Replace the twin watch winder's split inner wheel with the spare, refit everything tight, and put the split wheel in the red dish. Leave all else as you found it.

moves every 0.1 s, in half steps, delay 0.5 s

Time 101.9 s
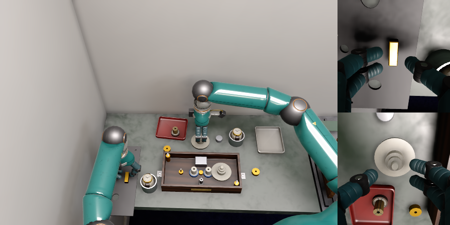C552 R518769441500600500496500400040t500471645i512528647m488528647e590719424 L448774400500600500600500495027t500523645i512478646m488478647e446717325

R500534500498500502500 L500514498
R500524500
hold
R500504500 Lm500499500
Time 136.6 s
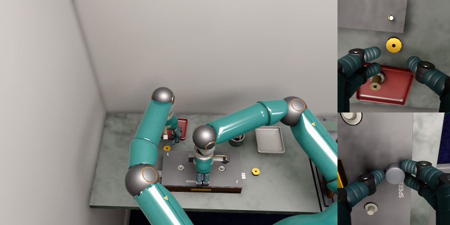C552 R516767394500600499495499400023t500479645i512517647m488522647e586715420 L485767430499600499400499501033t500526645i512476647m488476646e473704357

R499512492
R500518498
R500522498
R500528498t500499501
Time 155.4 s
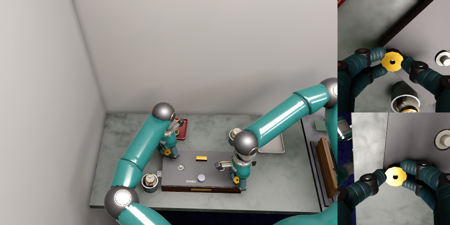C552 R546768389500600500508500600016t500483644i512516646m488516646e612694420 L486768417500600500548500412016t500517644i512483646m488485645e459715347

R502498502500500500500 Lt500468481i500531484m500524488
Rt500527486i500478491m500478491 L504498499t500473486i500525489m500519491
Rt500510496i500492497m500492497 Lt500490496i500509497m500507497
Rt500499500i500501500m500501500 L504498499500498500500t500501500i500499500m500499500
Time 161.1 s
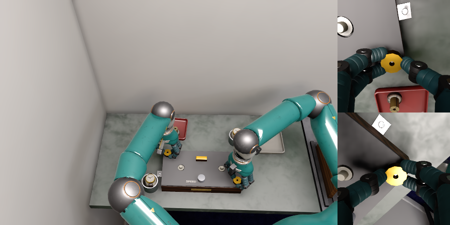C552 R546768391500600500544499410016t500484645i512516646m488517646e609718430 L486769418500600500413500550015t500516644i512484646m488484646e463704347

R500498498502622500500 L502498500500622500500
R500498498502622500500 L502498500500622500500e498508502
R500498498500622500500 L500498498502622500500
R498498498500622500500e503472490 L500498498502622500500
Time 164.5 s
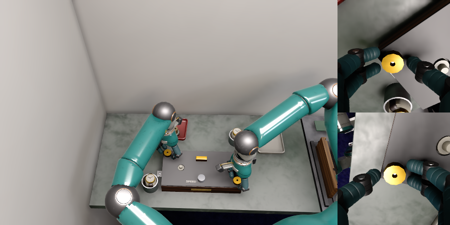C552 R546768390500600500462500593033t500475645i512524646m488525647e612697422 L486768418500600500583500444033t500525645i512475646m488476647e459714348

R500500500500378502500 L500500502500378500500
R498502500500378500500e495526509 L498500502500380500500e506484499
R498500502500378500500 L498500500498378500500
R498498502500378500500e495522507 L498498500500378500500
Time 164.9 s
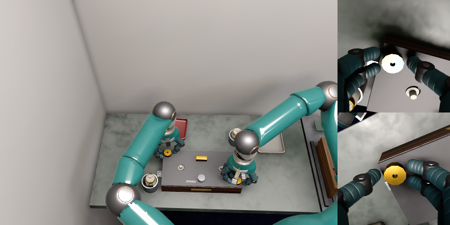C552 R546768390500600500404500528033t500475646i512524646m488524647e612704425 L486769418500600500596500529033t500525645i512475646m488476647e460712348

R500500500500380500500 L498500500500378500500
R498500500500380500500e493522505 L498500500500378498500
R498502500498378502500 L498502500500378498500e508482499
R498500500500378502500 L500498498498380500500
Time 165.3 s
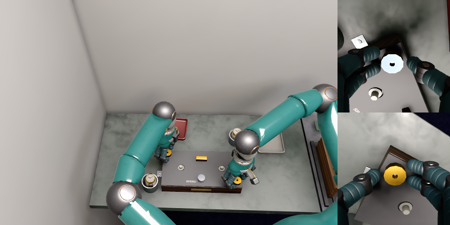C552 R546769390500600500418500443033t500475646i512524646m488524647e611709428 L486769418500600500537500593033t500525645i512475646m488476647e461709348

R500500498500378502500e492520503 L500498498498378500500
R498500498500380500500 L500500498500378500500
R498500498500378500500 L500500498500378500500
R500500498500378500500e492522503 L500500498500378500500
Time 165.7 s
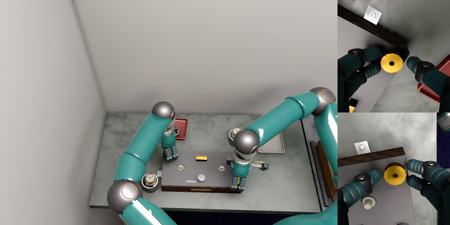C552 R546768391500600500493500400033t500475646i512524646m488524647e609714429 L486769418501600500450500587033t500525645i512475646m488476647e462706347

R500500500500378502500 L500500498498378500500
R500500498500378502500e494518501 L502500500498380500500e514480500
R500500498500386500500 L502500500500386500500
R500500498500428500500 L500500500500428500500
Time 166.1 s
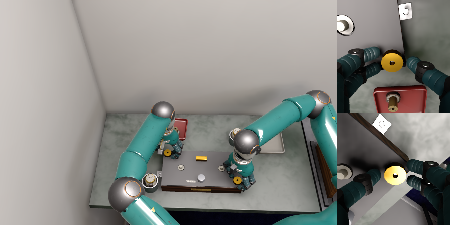C552 R545768390500600500573500432033t500475646i512524646m488524647e608719430 L486768418500600501401500515033t500525645i512475646m488476647e464702347

R500500500500474500500 L498500500500472500500
hold
R500500500500500500500
hold
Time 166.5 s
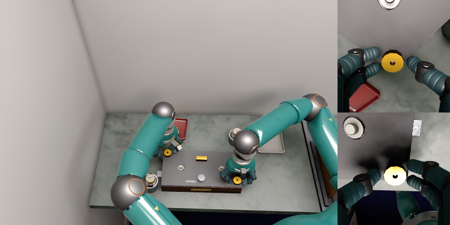C552 R546769390500600500599500514033t500475646i512524646m488524647e607724430 L486769417500600500426500433033t500525645i512475646m488476647e466699346

Rt500504500i500497501m500495500 Lt500496500i500504500m500504500
Rt500505500i500496501m500494500 Li500505500m500505500
R500500500500502500500t500505500i500495500m500494500 L500500498500502500500t500496500i500505500m500505500
Rt500505500i500494500m500494500 Lt500496500i500505500m500505500
R500500500500502500500t500505500i500494500m500497500 L500500500500502500500t500496500i500505500m500505500
Rt500500499i500494500m500499499 Lt500496500i500499500m500505500
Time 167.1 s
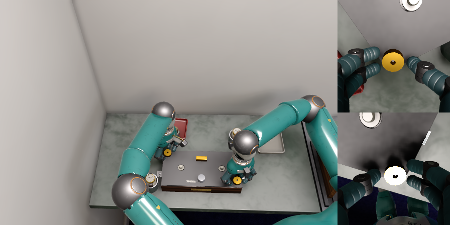C552 R545768390500600500594500535033t500475646i512524646m488524647e606726431 L486769417500600500442500418033t500525645i512475646m488476647e467697346

R500500500500502500500t500508497i500494498m500492497 L500500500500502500500t500501500i500499500m500502500
Rt500523489i500484492m500480492 Lt500486495i500512496m500510496
R500500500500510500500t500529485i500479490m500476490 L500500500500510500500t500475488i500521492m500519492
R500500500500548500500t500528486 L500500500500548500500i500519493
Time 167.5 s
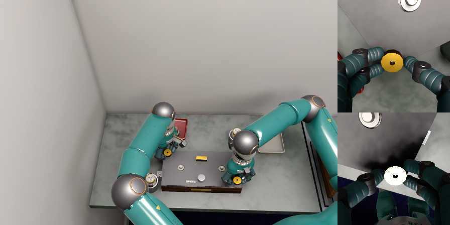C552 R545768390500600500594500534022t500480646i512519647m488519647e606726431 L486769417500600500441500419023t500520645i512480647m488481647e467697346

R500500500500590500500e506480501 L500500502500590500500t500474486i500521491m500520491
R500498500500612500500 L500500502500614500500t500475487
R500498500500618500500 L500498502500620500500e492514501
R500500500500620500500t500528485i500479491m500475489 L500498502500622500500
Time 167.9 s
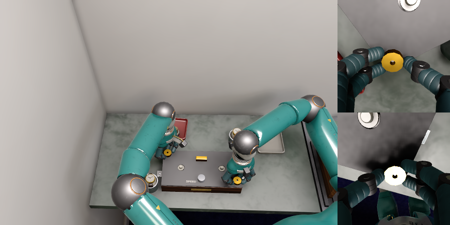C552 R546769390500600500594500533019t500481645i512517647m488517647e606726431 L486769417500600500440500420019t500519645i512481647m488484647e467697346

R500498500500622500500t500531482i500477489m500473487e510474497 L500498502502622500500
R500498500500622498500t500534479i500474487m500470485 L500498500502622500500
R500498500500622498500t500536478i500473486m500469484 L500498500502622500500t500472485i500523490m500522490e494512501
R500498500502622500500 L500500500500622500500t500470483i500525489m500523489
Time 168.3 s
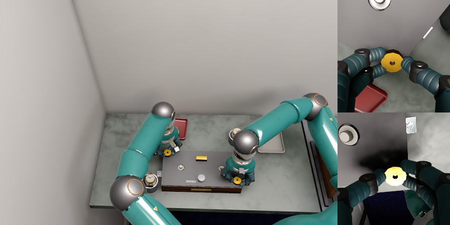C552 R546769390500600500595500468017t500483645i512516646m488517647e607722430 L486769418500600500403500474016t500517645i512482646m488485646e465701347

R500498500502622500500t500535479m500468484e505472493 L500498500500622500500t500469482i500526488m500525488
R500498500500622498500 L500498500502622500500
R500498500500622500500 L500498500502622502500t500468481i500528487m500526487
R500498498502624500500e505472491 L500498500502622502500t500466479i500529486m500528486e496510501
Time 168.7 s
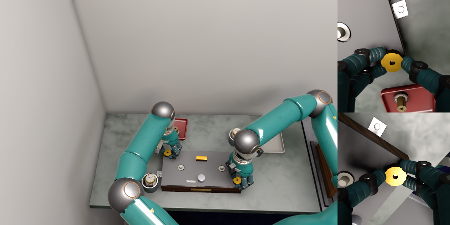C552 R546769390500600499545499411017t500483644i512516646m488517647e609718430 L486769418501600500413500550016t500517645i512482646m488485646e463704347

R500498500502622498500 L500498500500622500500
R500498500500622498500 L500498500500622500500
R498500500500622500500t500533481i500475488m500470486e503472490 L500498500502622500500
R498500500500622500500t500534480i500474487m500470485 L498498498502622500500
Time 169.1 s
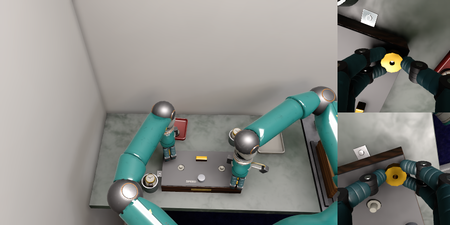C552 R546769390500600499459500409016t500483644i512516646m488517647e610713429 L486769418501600500484500599016t500517644i512483646m488485646e462707347

R498498500500622498500t500535478i500473486m500468484 L498498500502622500500e496508501
R498498500500622498500t500535479 L498498500502622500500
R500500500500622498500e502470486 L498498500502622498500
R500500500500622498500 L498498500500622500500
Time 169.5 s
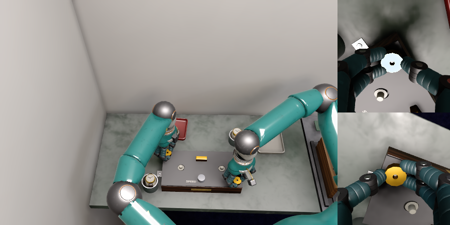C552 R546769390500600500403500475016t500483644i512515646m488517647e611708427 L487769418500600499567500574015t500516644i512483646m488485646e461710348

R500498502500622498500t500533481i500475488m500470486 L498498500500622500500e498508500
R500500502500622498500t500534480m500470485 L498498500500622500500
R500500502500622498500t500535479i500473487m500469484e500468482 L498498500502622500500
R500500502500622498500 L498498502502622500500
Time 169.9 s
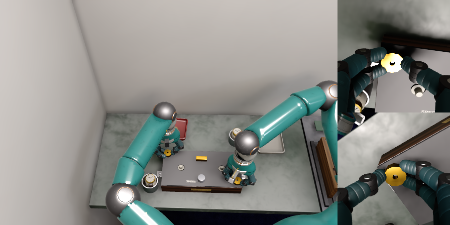C552 R546769390500600500420500560016t500483644i512515646m488517647e611702425 L487769417500600500600500494015t500517644i512483646m488485646e460713348

R500500502500614498500 L498498502500614500500
R500500502500572500500 L500498502500572500500e503498504
R502498500500528500500 L500498502500528500500
Rt500533481i500475488m500470486
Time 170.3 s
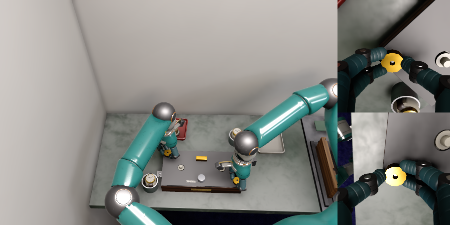C552 R546769389500600500497500600017t500483644i512515646m488517647e612696422 L486769417500600500557500418015t500517644i512483646m488485646e459715348

R502500500t500528485i500480490m500474488
Rt500523490i500484494m500480492 Lt500473486i500522491m500521490
R502500500500498500500t500508497i500494498m500493498 Lt500490496i500508497m500508497
Rt500499500i500501500m500501500 L500498502500498500500t500501500i500499500m500499500
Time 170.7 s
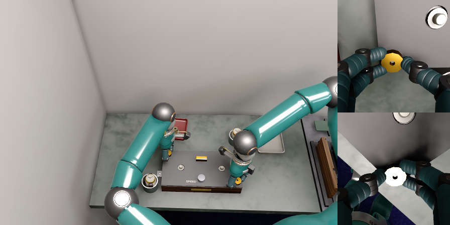C552 R545769390500600500566500575016t500483644i512515646m488517646e612691419 L486769417500600500486500401015t500517644i512483646m488485646e458717348

R502500500500498500500t500499500i500502500m500502500 Lt500502500i500498500m500498500
R502500500500490500500t500498500i500503500m500503500 L502500500500490500500t500502500i500497500m500497500
R502500500500450500500t500497500i500504500m500504500 L502500500498450500500t500503500i500496500m500496500
R502500500498408500500t500495500i500506500m500505500e502522514 L502500500498406500500t500505500i500495500m500492500
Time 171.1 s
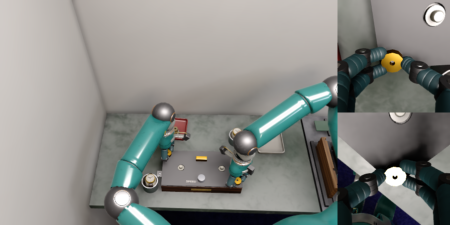C552 R545769390500600500568500574017t500482645i512515646m488517647e612691419 L486769417500600500483501401016t500517644i512483646m488485646e458716348

R500500500498384502500t500495500 L502500500500384500500t500505500
R500500500500380502500t500498500e502526516 L502500500500380500500t500503500m500496500
R502500500500378502500 L500500500500378498500
R500500500500378500500i500501500 L502500502500378500500e504488499
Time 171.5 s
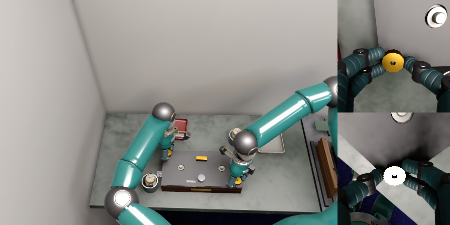C552 R546769390500600500562500579024t500479645i512518646m488520647e612691419 L486769417500600501491501400022t500521645i512480646m488482646e459716348

R500500500500378500500 L500500502500378500500
R500500500500378502500e499522510 L502500502500378500500
R502500502500378502500 L500500502498378500500e506486499
R500500502500378500500 L500500502498378500500
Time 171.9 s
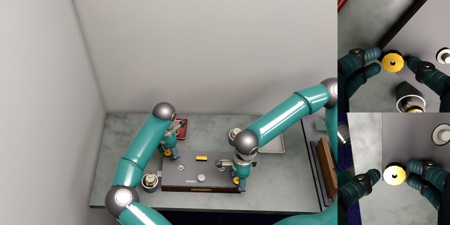C552 R546769390500600500483500599033t500474645i512524646m488524647e612696422 L486769417500600500568500427033t500526645i512476646m488476646e459715348

R500500502500378500500 L498500502500378500500
R498500502498378500500e495526509 L498500500500378500500e504486497
R500500502500378500500 L498500500500378500500
R500500500500378502500 L498500500500378500500
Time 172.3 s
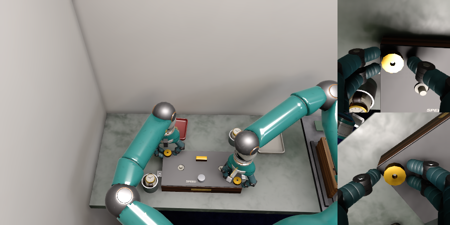C552 R546769390500600500408500539033t500475645i512524646m488524647e612703425 L486769418500600500598500518033t500526645i512476646m488476646e460712348

R498500500500378502500e495524507 L498500500500378500500e506484499
R498500500500380500500 L498500500498378500500
R498500500500378500500e495518505 L500500500498378500500
R498500500500378500500 L500500500500378500500
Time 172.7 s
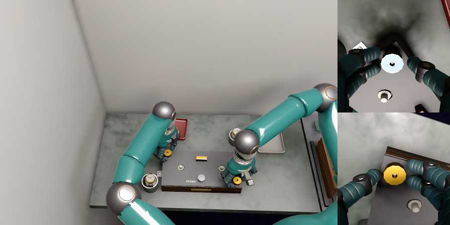C552 R546769390500600499407500462033t500475645i512524646m488524647e611708427 L486769418500600500557500582033t500526645i512476646m488476646e461710348

R498500500500378502500 L498498498500378500500e505482495
R498500498500380502500 L498500498500378500500
R500500500500378500500 L500500500500378500500
R500500500500378500500e492520503 L500500498500378500500e508484499
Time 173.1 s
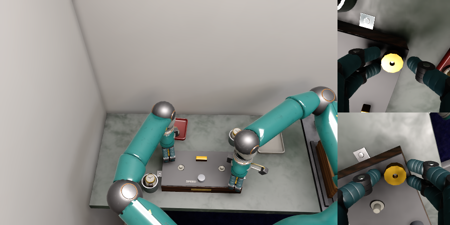C552 R546769390500600500483500402033t500475645i512524646m488524647e610714429 L486769418500600500460500592033t500526645i512476646m488476646e462706348

R498500498500378500500 L500500498500378500500
R500500498500378502500e492518501 L502500498500378498500e512478498
R500500498500378502500 L500500498500378498500
R500500498500386500500 L500498500498386500500
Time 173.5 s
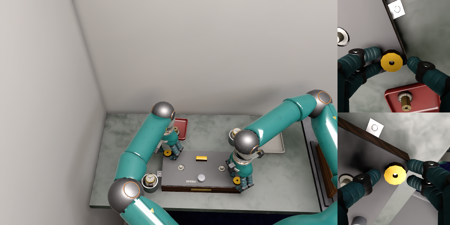C552 R546769390500600500566500424033t500475645i512524646m488524647e608720430 L486769418500600500404500527033t500526645i512476646m488476646e464703347

R500500498500428500500 L502500500498428500500
R500500500500474500500 L500500500500474500500
R500500500
hold
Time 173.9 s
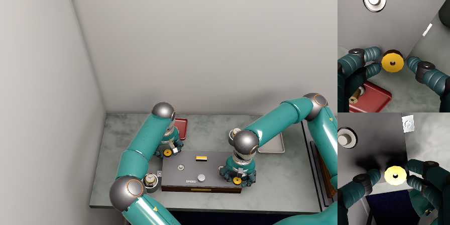C552 R546769390500600500600500504033t500475645i512524646m488524647e607724431 L486769417501600501419501441033t500526645i512476646m488476646e466699346

Rt500504500i500496500m500495500 Lt500497500i500504500m500504500
Rt500505500m500494500 Lt500496500i500505500
Rt500505500i500495500 Lt500496500m500504500
R500500500500502500500t500505500i500495500m500494500 L500500500500502500500t500496500i500505500m500504500
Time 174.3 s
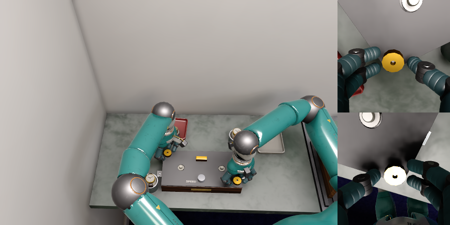C552 R546769390500600500593500536033t500475645i512524646m488524647e606726431 L486769417500600500442500419033t500526645i512476646m488476646e467697346

Rt500505500i500495500m500494500 Lt500496500i500505500m500504500
Rt500501500i500499500m500499500 L500500500500502500500t500499500i500505500m500504500
R500500500500502500500t500514494i500490496m500489495 Lt500501500i500500499m500504500
Rt500528486i500479491m500478490 L500500500500502500500t500493498i500505498m500504499
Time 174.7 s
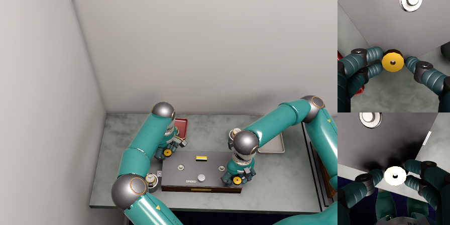C552 R545769390500600500594500535025t500478645i512521646m488520647e606726431 L486769417500600500442500419027t500523645i512479646m488479646e467697346

R500500500500510500500t500536477i500471486m500470485e502494500 L500500500500510500500t500478491i500517494m500515494
R500500500500546500500t500535478e506482499 L500500500500546500500t500467482i500526488m500524488
R500498502500588500500t500535478m500470485 L500500500500586500500t500473487i500522491m500520491
R500498502500610500500t500534479 L500500500500608500500
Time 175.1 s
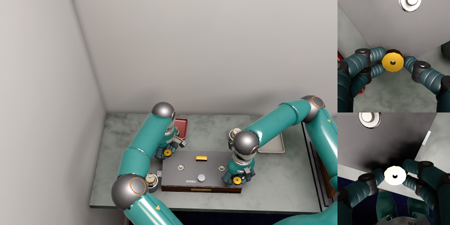C552 R546769390500600500594500534021t500481646i512519647m488518647e606726431 L486769417500600500441501420022t500521645i512482647m488482647e467697346

R502498502500616500500 L500500500500614500500t500473486i500524489m500520491e492512501
R502498502500618500500 L500500500500618500500t500469483i500527487m500523489
R502498502500620500500 L500500500502618500500t500466481i500529486m500526488
R502498500500620498500e508478497 L500500500502618500500t500465479i500531485m500527487
